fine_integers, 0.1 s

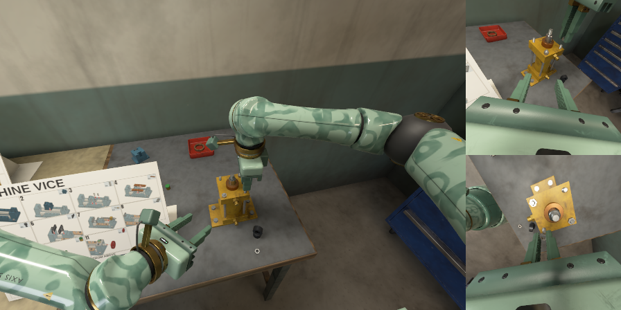R 449 -128 192, -1 1 -100, 99 -12 -1, 12. L 368 16 173, 62 -62 -48, -71 -71 0, 48. Base. Head -13 44. Camera 127 -18 621, 71 -16 -69, -22 -98 0
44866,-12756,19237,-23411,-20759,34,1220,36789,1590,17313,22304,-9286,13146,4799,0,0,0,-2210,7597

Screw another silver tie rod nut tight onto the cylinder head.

45096,-12799,17890,-23154,-21163,-61,755,36795,1575,17297,22305,-9286,13141,4799,3,-1,-1,-2214,7597
